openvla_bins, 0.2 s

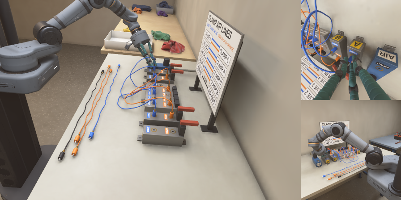R 14 -203 1164, 44 90 5, -63 27 73, 17. Base. Camera 1362, 10 -83 -54

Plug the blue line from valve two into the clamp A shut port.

128 129 128 146 119 148 0 128 128 128
